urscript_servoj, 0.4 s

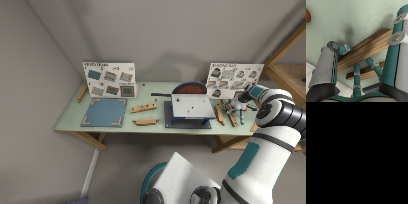R joints -1 52 69 0 59 -126, 731 18 22, 0 0 -100, -60 80 0, 51, tips 0 -34 147, 113 -37 129, 20 27 146, -19 27 146, -113 -37 129. Torso joints 617. Base. Camera 2 233 735, 47 37 -80, 62 -78 0
servoj([-0.0258, 0.9123, 1.1977, 0.0013, 1.0324, -2.1913])
rq_move(173)
set_thumb([0.000, -0.034, 0.147])
set_index([0.113, -0.037, 0.129])
set_middle([0.020, 0.027, 0.146])
set_ring([-0.019, 0.027, 0.146])
set_little([-0.113, -0.037, 0.129])
set_torso([0.617])
set_base([0.000, 0.000, 0.0000])

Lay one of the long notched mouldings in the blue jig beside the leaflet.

servoj([-0.0259, 0.9111, 1.1988, 0.0012, 1.0318, -2.1913])
rq_move(195)
set_thumb([0.000, -0.025, 0.147])
set_index([0.114, -0.037, 0.128])
set_middle([0.015, 0.021, 0.146])
set_ring([-0.016, 0.023, 0.146])
